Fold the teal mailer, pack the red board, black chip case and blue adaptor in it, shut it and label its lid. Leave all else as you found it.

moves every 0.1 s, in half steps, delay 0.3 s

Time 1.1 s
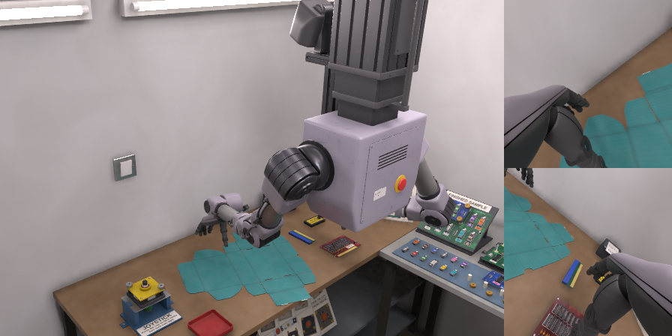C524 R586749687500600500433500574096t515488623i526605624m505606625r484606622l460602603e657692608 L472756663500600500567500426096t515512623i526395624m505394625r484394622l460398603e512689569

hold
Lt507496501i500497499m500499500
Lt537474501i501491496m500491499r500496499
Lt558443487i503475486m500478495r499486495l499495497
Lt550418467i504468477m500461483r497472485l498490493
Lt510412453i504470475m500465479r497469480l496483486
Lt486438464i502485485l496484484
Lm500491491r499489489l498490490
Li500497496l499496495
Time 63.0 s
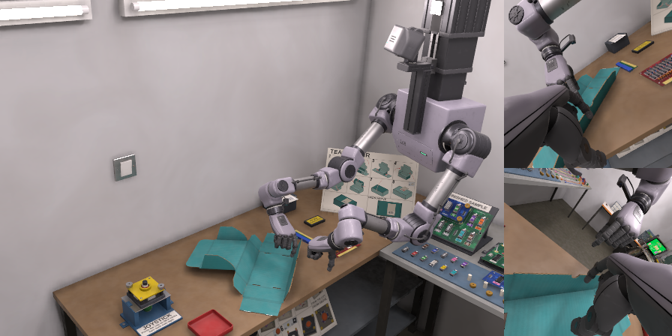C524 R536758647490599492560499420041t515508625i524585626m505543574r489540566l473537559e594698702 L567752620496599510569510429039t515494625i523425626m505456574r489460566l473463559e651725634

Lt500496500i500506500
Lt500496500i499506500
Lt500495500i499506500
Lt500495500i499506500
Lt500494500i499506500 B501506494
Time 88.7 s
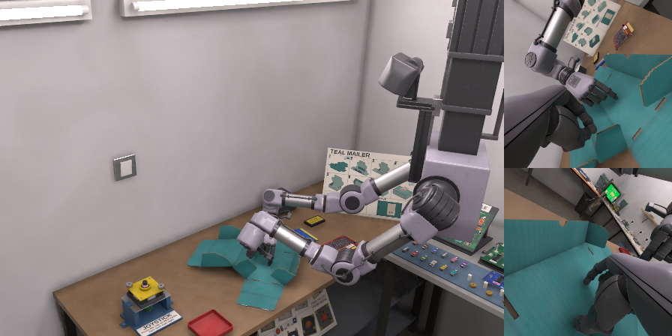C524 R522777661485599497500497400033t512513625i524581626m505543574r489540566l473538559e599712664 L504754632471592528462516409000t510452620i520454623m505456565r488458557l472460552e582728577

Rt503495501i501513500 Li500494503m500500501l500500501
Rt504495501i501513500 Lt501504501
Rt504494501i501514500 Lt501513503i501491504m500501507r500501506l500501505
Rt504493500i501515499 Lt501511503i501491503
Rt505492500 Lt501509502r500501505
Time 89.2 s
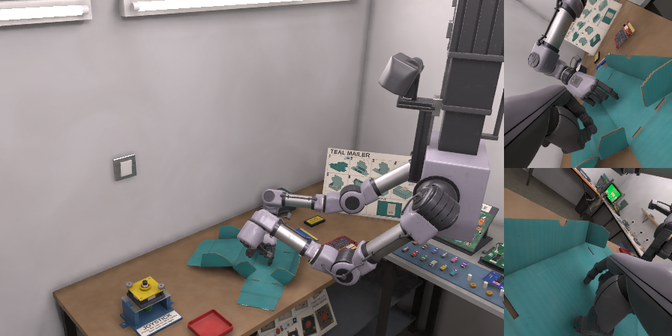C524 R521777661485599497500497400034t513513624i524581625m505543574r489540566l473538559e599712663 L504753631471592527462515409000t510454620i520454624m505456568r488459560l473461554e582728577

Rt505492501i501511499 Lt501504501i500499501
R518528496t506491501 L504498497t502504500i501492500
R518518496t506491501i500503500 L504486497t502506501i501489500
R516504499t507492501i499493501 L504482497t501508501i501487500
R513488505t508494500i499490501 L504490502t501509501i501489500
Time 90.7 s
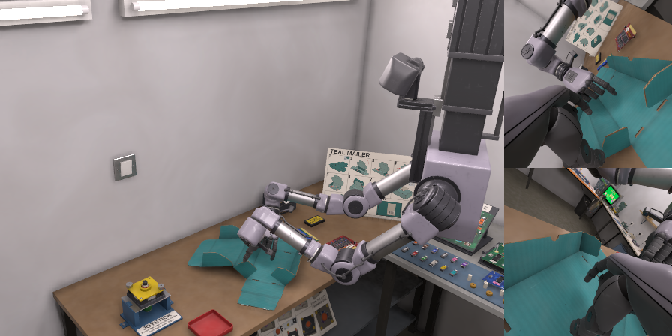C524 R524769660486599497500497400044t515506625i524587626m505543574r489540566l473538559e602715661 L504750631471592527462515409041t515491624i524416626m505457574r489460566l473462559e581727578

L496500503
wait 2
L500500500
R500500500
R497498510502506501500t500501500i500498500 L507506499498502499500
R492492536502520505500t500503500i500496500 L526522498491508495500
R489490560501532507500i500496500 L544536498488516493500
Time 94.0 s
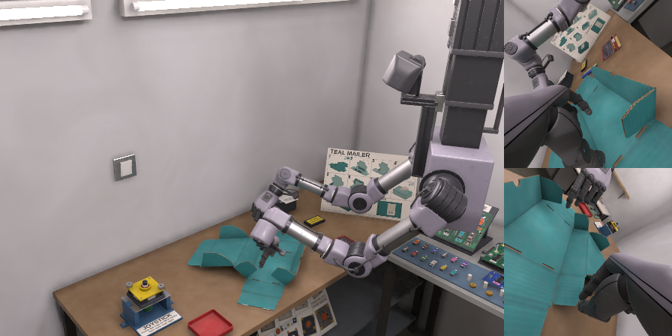C524 R515761701475596513442496418000t515536625i521549625m505543574r489540566l473538559e612723685 L519759634479596519457509410042t515492624i524415626m505457574r489460566l473462559e592729589

Rt500504499i500498500m500500499
Rr500500499
Rt501504498i500496498l500500499
Rt501505498i500495498m500500497r500500497l500500498
Rr500500497l500500497
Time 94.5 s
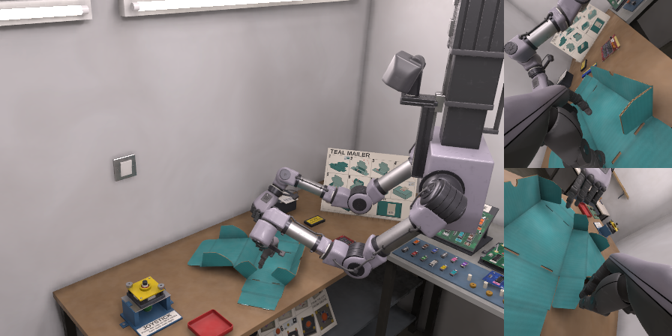C524 R515761700475596513442496418000t515540625i521551626m505543574r489540566l473538559e612723684 L519759633479596519457508410042t515492624i524415626m505457574r489460566l473462559e592728588

R496502500500502500500m500500497r500500497 L502500505498502499500
R478508504501508503500m500500497r500501498l500501498 L504504536494510494500
R457514509501514503500r500501498 L505514568489518492500
R446514512501518503500 L505542573485522490500
R447514510502518505500l500500499 L507566560485522490500
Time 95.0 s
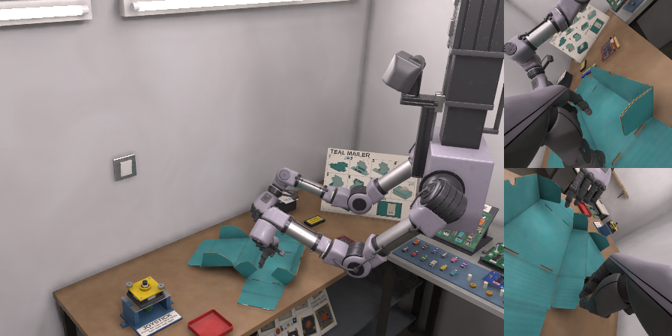C524 R514762700475596513441496419000t515541624i521550625m505544570r489540562l473538556e611722684 L519759634480596518456508411042t515492624i524415626m505457574r489460566l473462559e592728589

R469512504503512504500t501504499 L506550531489514494500
L502518508
L503504499
hold
Ri500496499 L500502500
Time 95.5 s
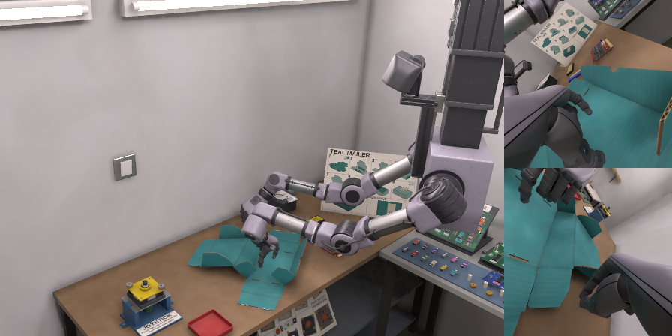C524 R503765703475595518431495427000t515541624i521550625m505544569r488541561l473539555e604714684 L521770648490599510443502418042t515492624i524415626m505457574r489460566l473462559e584715601

Rt501503499 L500518500
R498504499t500503498 L498534499
R500524500 L501536498
R503540499 L503528499
R514530496500492500500 L505524498
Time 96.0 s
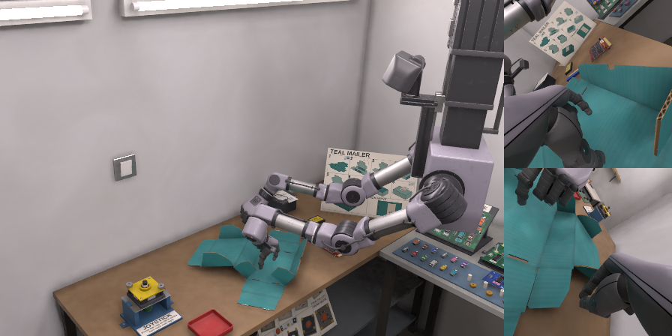C524 R503765703474595518431495428000t515540625i521550626m505544569r488541561l473538555e604715684 L521773648490599510442502418042t515492624i524415626m505457574r489460566l473462559e584715601

R523508494499482502500 L506524497
R530498495500480500500 L509532496
R532498495500478500500 L511538497t500500501
R533498493498478499500 Lt500499501
R540504492499478497500 L514538496
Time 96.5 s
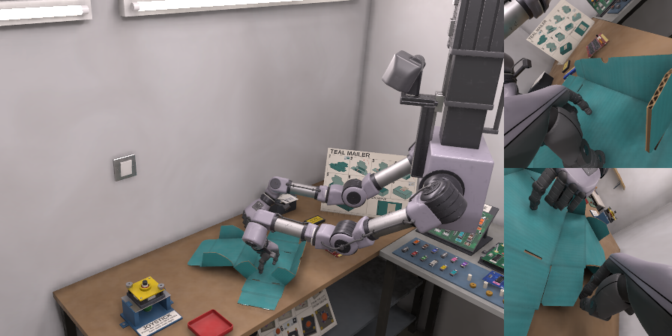C524 R506771701472595516438495422000t514539624i521549625m505544569r488541561l473538555e605716685 L521777648489599510442502418042t515492624i524415625m505457574r489460566l473462559e583715600

R544510489500478496500 Li500502501
R548512487500480496500
R559514484500486496500 Lt498500501i500502501
R563514479t501505499i500501500
R545516483 L514540494t499495500i500506500m500500499r500500499
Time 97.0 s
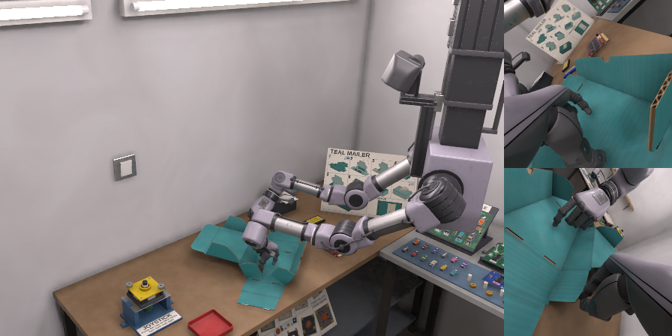C524 R512767700469594510454495411000t514538624i520547625m505544569r488541561l473538555e609720686 L521777648489599509442501418042t517492624i524414625m505457574r489460566l473462559e584715601

Rt501505498 Lt499489500i499511500m500500497r500500497l500500497
Ri500502500l500500501 Lt500483499i499516499
Rm500500501r500500501 Lt500484499m500500497r500500497
Ri500501500 Lt500486499i499514499m500500497r500500497l500500498
R509500496498500499500m500501500r500499500 Lt499488500i499512500m500500497l500500498
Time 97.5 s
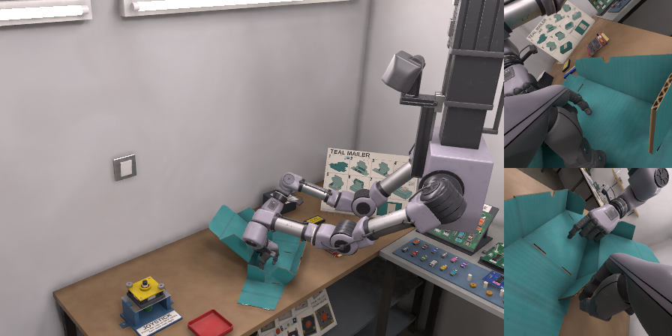C524 R521768697470595509458495409000t513538624i520547624m505544569r488541561l473538555e617727685 L521777648489599510443502418042t516493624i524415626m505457572r489460564l473462558e584715601

R525498482496494503500m500500499r500500499l500500499 Lt499489500i499511500m500500497r500500497l500500498
R541496465495488504500i500502500 Lt499491500i499509500m500500497l500499498
R539498453494482508500 Lt499493500i499507500m500500497r500499497l500499498
R524498450491478509500 Lt499494500m500499498
R508498446489476508500t501504499 Li499505500r500499499
R492498446489478508500 Lt499495500m500500501r500499501l500500501
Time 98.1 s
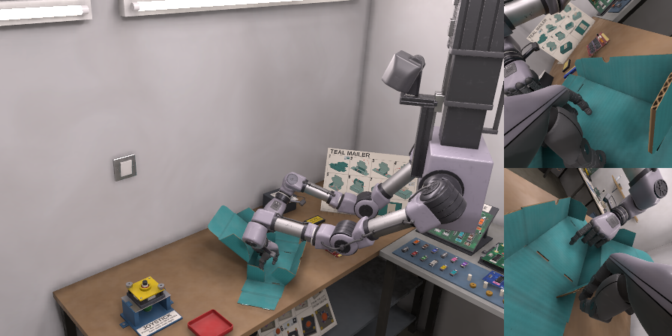C524 R525767693468595506462492408000t513537624i520546624m505544568r488541561l473539555e620730683 L521777648489599510443502418042t516493624i524415625m505457567r489460560l473462554e584715601

R475502448489478508500 Lt499496501i500503501m500500503r500500503l500500502
R463506455489478508500 Lm500500503l500501503
R458508469491480509500 Lt499497501i500502501m500500503r500501503
R462512482493484505500 Lt499496500i500503500m500500503r500501503l500501502
R469514490494486503500 Lt499493500i499508500m500500501r500500501
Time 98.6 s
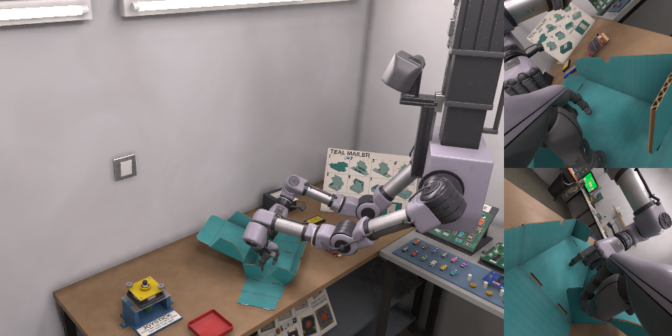C524 R524767679460591490483482403000t513537624i520546624m505544568r488541561l473538555e619730680 L521777648489599510443502418043t516493624i524415625m505456567r488458559l473461554e584715601

R475514496494490503500i500502500 Lt499489500i499511500m500500498r500499498l500499498
R489510499i500502500 Lt499491500i499509500m500500497r500500497l500500498
R500504500500498500500i500502500 Lt499493500i499507500m500500497r500500497l500500498
Ri500502500 Lt499495500i499505500r500499498l500499499
R509500500501502498500i500502500 Li500504501r500499500l500499500
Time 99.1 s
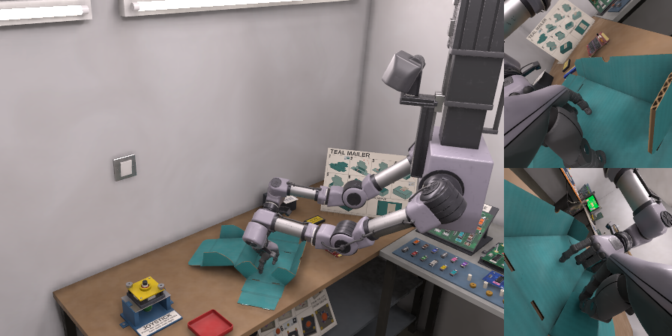C524 R513769673458588477499474403000t513537624i520547624m505544568r488541561l473538555e605715684 L521777648489599510443502418043t516493624i524415625m505456569r489459562l473462556e584715601

R522488505504508497500i500503500 Lt499496501m500500502r500500502l500500501
R536474508506514497500 Lt499497501i500503501m500500503r500501503l500501502
R547464518508518493500 Lt499498501m500500503r500501503l500501502
R548458530509520491500i500502500 Lt499496500i499504500m500500502
R535452537508518493500i500502500 Lt499494500i499506500
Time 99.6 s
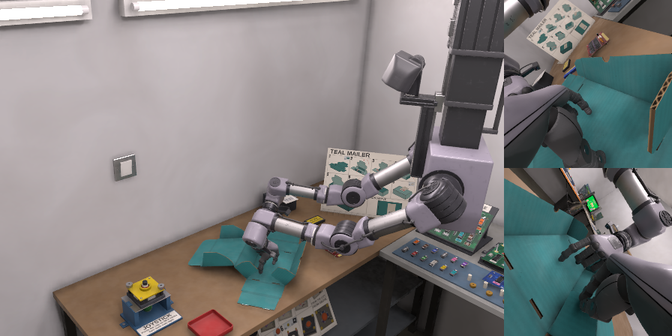C524 R513769673458588477499474403000t513537624i520547624m505544568r488541561l473538555e606717683 L521777648489599510443502418043t516493624i524415625m505456566r488458559l473461554e584715601

R522448535508516493500i500502500 Lm500500499r500500499l500499499
R511464522505510496500t500503499 Lt499495501i499505501m500500498
R507486508 Li500504501m500500499
Lt499497501i500503501
Rt501503499 Lm500500501r500500501l500501501
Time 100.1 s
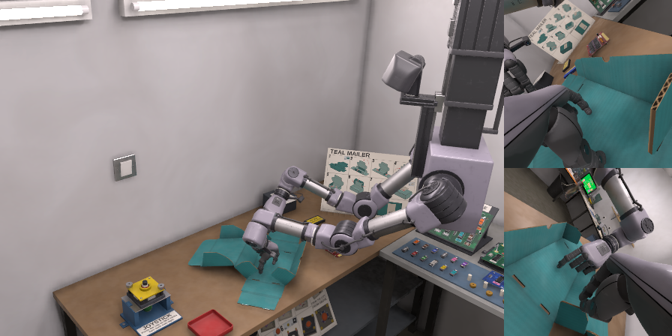C524 R523755682461592492480483403000t513538624i520547624m505544568r488541561l473538555e617728681 L521777648489599510443502418043t516493624i524415625m505456570r489459562l473462556e584715601

Lt499495500i499506500
Lt499492500i499508500m500500499r500500499l500500499
Ri500502500 Lm500500498r500499498
R509504500i500502500 Lt499494501i499506501
Ri500502500 Lt499495501i499505501
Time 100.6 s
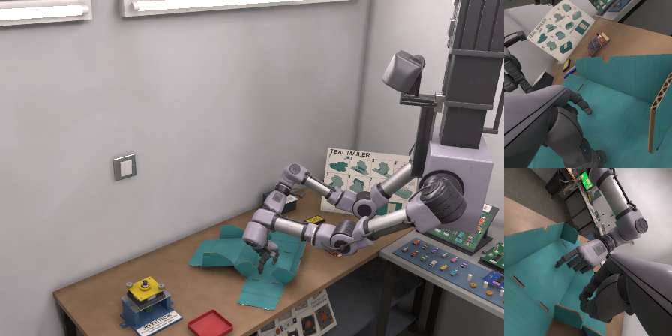C524 R523753683461592493478484404000t513538624i520547624m505544568r488541561l473538555e617728681 L521777648489599510443502418043t516493624i524415625m505456569r489459562l473462556e584715601

Ri500502500 Lt499496501i499504501m500500501r500500501
Ri500502500 Lt499495500i499505500l500500501
Ri500502500 Lt499491500i499509500
R511504501501502498500i500502500 Lt500488500i499512500m500500498r500500498l500499499
R548506503500506487500i500502500 Lt499490500i499510500m500500497l500499498
R588508506501510476500i500502500 Lt499492500i499508500r500499497
R607512507502512471500i500502500 Lt499493500i499507500l500500498
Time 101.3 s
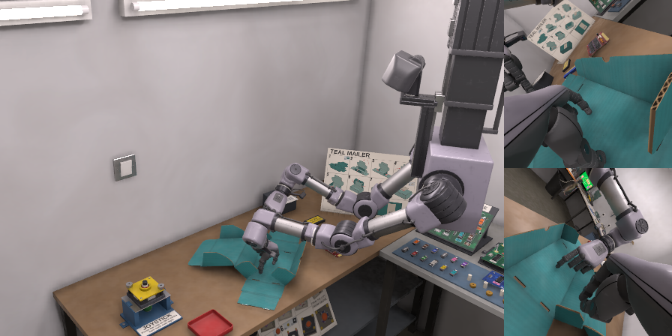C524 R524753683461592494478484404000t513537624i520547624m505544568r488541561l473538555e617728681 L521777648489599510443502418043t516493624i524415625m505456568r488459561l473461555e584715601

R607514507501512469500i500502500 Lt499494500i499506500l500500499
R604516505501512469500i500502500 Lt499495501i499505501m500500501r500501501l500500501
R606522504501512469500i500502500 Lt500496501i500504501m500500502r500501502l500501502
R600534503501512469500i500502500 Lt499497501i500503501m500500503r500501503l500501503
R585546502500510470500t501504499i500502500 Lt499496500i499504500m500500503r500501503
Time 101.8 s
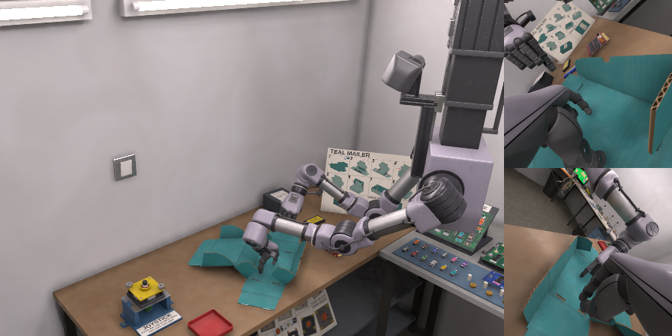C524 R544755684479598497467490406000t513537624i520547624m505544568r488541561l473538555e629736680 L521777648489599510443502418043t516493624i524415625m505456566r488458558l472461552e584715601

R550552499500506482500i500502500 Lt499491500i499508500m500500501r500500501l500500501
R519554499i500502500 Lt499490500i499510500m500500498r500499498l500499498
R489534503499500497500i500502500 Lt499491500i499508500m500500497
R470512509i500502500 Lt499493500i499506500
R462502512i500502500 Lt500495500i500505500
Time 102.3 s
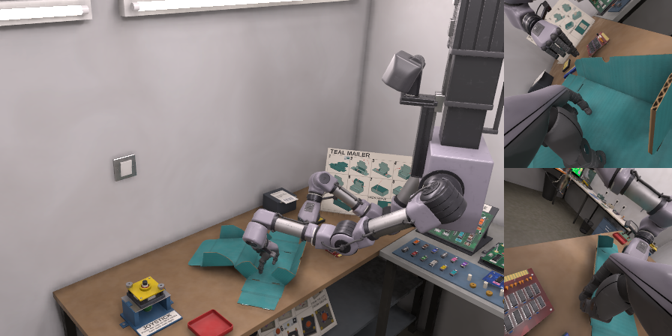C524 R567765685503600499457500410000t513538624i520547624m505544568r488541561l473538555e643742679 L521777648489599510443502418043t516493624i524415625m505456569r489459561l473461555e584715601

R461500509i500502500 Lt500496501i500504501m500500501r500501501l500501501
R456496511t502508497i500497498 Li500503501m500500503r500501502l500501502
R456494511t503520492i499486492 Lt499497501r500501503
R472498506t505530486i498476484m500500498r500500498l500501499 Lm500500503l500501502
R493500501t506531485i498475483m500500497r500501497l500501498 Lt499494500i499506500
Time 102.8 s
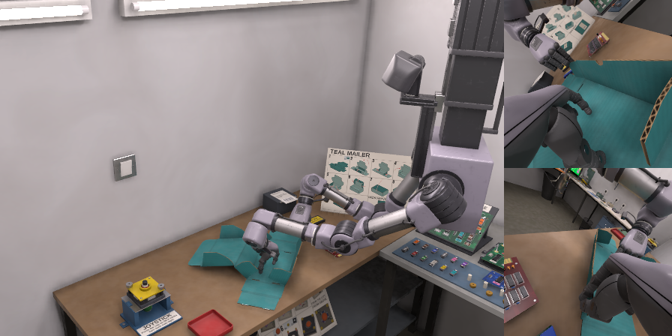C524 R559769687504600498457500410000t513538624i520547624m505544568r488541561l473538555e636740680 L521777648489599510443502418043t516493624i524415625m505456566r488458559l473461553e584715601

Rt507525489i498477485 Lt499492500i499508500m500500499r500500499l500500499
Rm500500497r500501498l500501498 Lm500500497r500499498
Rt508518491i499484489m500501497r500501498l500501498 Lt499493501i499506501
R501502498 Lt499495501i499504501l500499499
R481500492496498500500t508519491i499483488 Lt499496501m500500501l500500501
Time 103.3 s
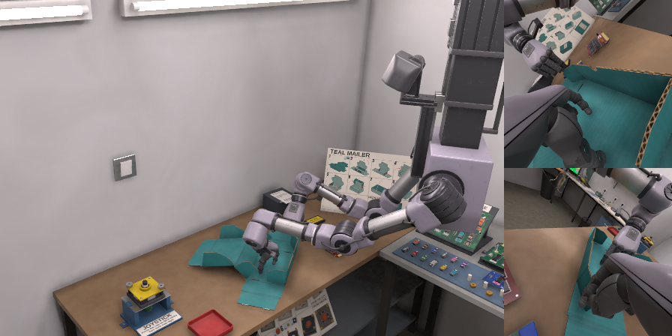C524 R552768689504600498457500410000t510551619i519535618m505544566r488542558l472539553e630736682 L521777648489599510443502418043t516493624i524415625m505456569r489459561l473462555e584715601

R460496486492496498500 Lt499495500i499505500m500500502r500501501
R456494477488494498500t507515493i499486490m500501498r500501499l500500499 Lt499490500i499509500m500500501r500501500l500500501
R463496467484494496500t506507498i500493495m500501497r500501498l500501498 Lt499489500i499510500m500499498r500500498l500499498
R474498455482492495500t504499502i500501499r500501498 Lt499490500i499510500m500500497
R486500445483490498500t504492505i501508502r500501498 Lt499492500i499508500m500500497r500499498
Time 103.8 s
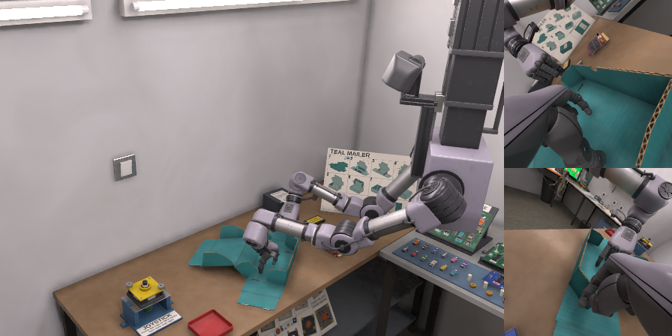C524 R546768687504600494459497409000t510552619i519535619m505545563r488543556l472540551e625733682 L521777648489599510443502418042t516493624i524415625m505456568r488459560l473462555e584715601

R504504441483490498500t503494504m500499502r500499501l500499501 Lt499493500i499507500l500500499
R518506441482492495500t504499501i500505502m500498505r500498504l500498503 Lt499494500i499506500m500499500
R529512450485492494500t506510496i500494498m500498505l500498504 Lt499495501i499504501m500500502r500500501l500500501
R531514462488494496500t508520489i499484491m500499503l500499502 Lt500496501m500500503r500501503l500501502
R531516471490494497500t508520488i499482489m500500501r500501500 Lt499497501i500503501m500501503l500501503
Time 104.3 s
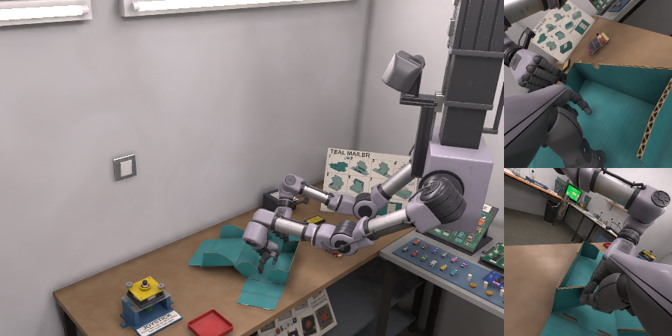C524 R541767673509597479467483407000t510549622i520539619m505546561r488543555l472541550e617728679 L521777648489599509443502418043t516493624i524415625m505456565r488458558l472461553e584715601

R527514483492496498500t506512493i499489494m500500499r500501498l500501498 Lt499496500i499504500m500500503r500501503
R519512490t506506497i499495498m500500499 Lt499491500i499508500m500500501r500500501
Rt506509496i499493497 Lt499489500i499511500m500500498r500499498l500499498
R505502498t507513493i499489493 Lt499490500i499509500m500500497
R504500502t505497502i500504502m500500501r500500501l500500501 Lt499493500i499507500m500500497r500499497
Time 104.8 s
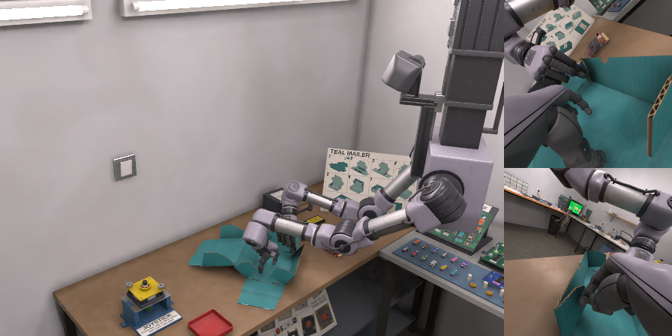C524 R547770664512595471471475408000t510553620i520536619m505545563r488543557l472539552e621731676 L521777648489599509443501418042t516492624i524415625m505456569r489459561l473462556e584715601

R493484514506502501500t505498501i500502501m500499504r500499503l500499502 Lt499495500i499506500r500500499l500500499
R482468529512506504500t506502500i500499500l500499503 Lt499496501i499504501m500500501r500500501
R481458540514508503500t505497502i501504502m500500501r500499500l500500501 Lm500500502r500501502l500501501
R489456546514510503500t504496502i500506502r500500499l500500499 Lt499497501i500503501m500500503r500501503l500501502
R499448545514508503500t504493503i501509504m500500501r500500501l500500501 Lt499496500i499504500m500500503l500501503
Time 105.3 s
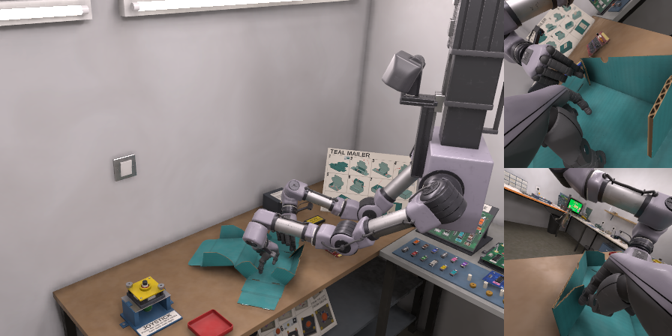C524 R547769665512595472470476408000t510549621i520540621m505544564r488543557l472540552e621731676 L521777648489599510443502418043t516493624i524415625m505456566r488458558l473461554e584715601

R511448535511506501500t503492503i501509504m500499505r500499504l500499503 Lt499492500i499508500m500500501l500500501
R510468519506504501500t503493502m500499506r500499506l500499505 Lt500489500i499511500m500500498r500499498l500499499
R506492506m500500506r500499505l500499504 Lt499491500i499509500m500500497l500500498
Rt503498501i501505502m500500503 Lt499493500i499507500m500500497r500499497l500500498
Rt502497501m500500499r500500499l500500499 Lt499495501i499505501r500500499l500499499
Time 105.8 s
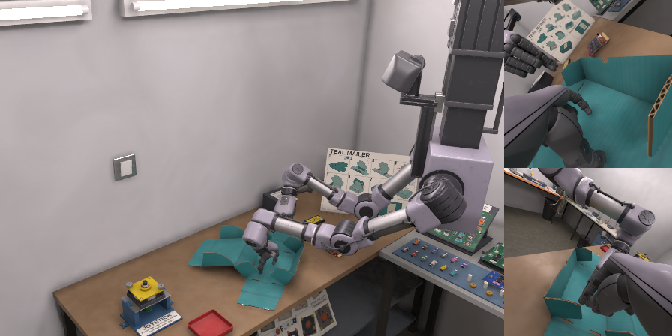C524 R543754677507598484463487408000t510547622i520541622m505544568r488541560l473539555e619729680 L521777648489599509443501418043t516493624i524415625m505456569r489459562l473462556e584715601

Rr500500498l500500498 Lt499496501m500500501r500501500l500499500
Rm500500497r500500497 Li500503501m500500502r500501502l500500501
R516506495l500500499 Li499504500m500500503r500501503l500501502
R543514482496502503500t501497501l500500499 Lt499491500i499508500r500500502
R567522472494504503500m500500499r500501499 Lt500488500i499512500m500500498r500499498l500500499
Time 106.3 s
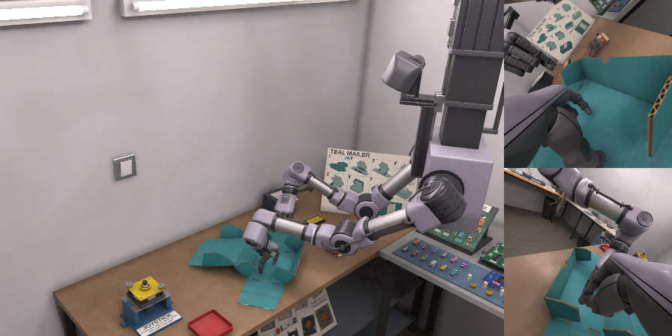C524 R544754678507598484463488408000t510548621i520541622m505543570r489541562l473538556e618729680 L521777648489599510443502418042t516493624i524415625m505456567r488459559l473461554e584715601

R577524471495504502500t501496501 Li499511500
R569528476496504503500 Lt499490500i499510500m500500497l500499498
R559542482t501496501 Li499509500m500500497r500499497l500499498
R541550490i501506503 Lt499491500m500499498
R510552498 Lt499492500i499508500
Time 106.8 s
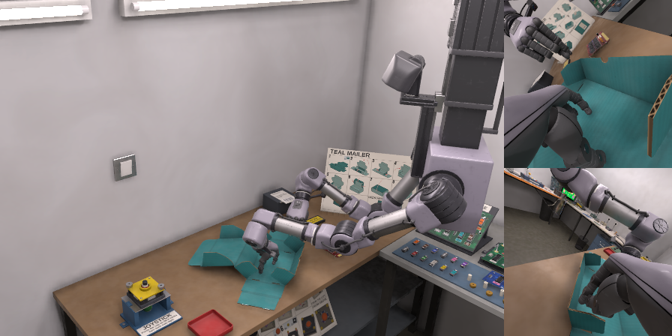C524 R557758672504598481461484409000t509548621i520541622m505544568r488541560l473538555e630737676 L521777648489599509443501418042t516492624i524415625m505456566r488458559l473461554e584715601

R486542506t500496501 Li499507500r500500501
R478520507t500495501i500506502 Lt500493500m500500501
R478502507t500496501m500500501r500499501 Lt500494500i500505500m500500502r500501502l500500501
R484496505i500501501 Lt500496501m500501503r500501502
R492494502m500501500 Li500504501m500501503r500501503l500501502
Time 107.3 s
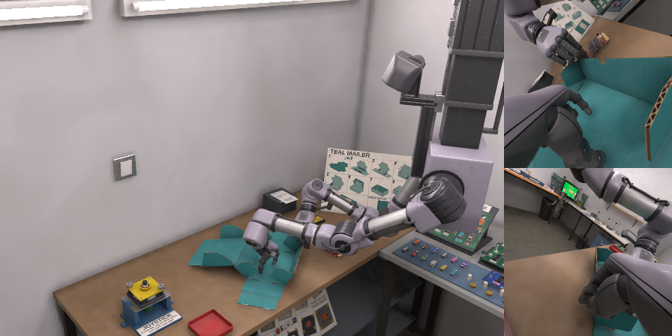C524 R561769670503598480461483410000t509548621i520543623m505543568r488541560l473538555e639741674 L521777648489599509443501418043t516493624i524415625m505455564r488457557l472461552e584715601

R510496498i500503502m500500499 Lt499497501i500503501m500501503r500501503l500501503
R518496496r500501499 Li500504501m500500503r500501503
R515498497 Lt499493500i499506501
Lt499490500i499509500m500500499r500499499l500500499
Li499510500m500500497r500500497l500500498
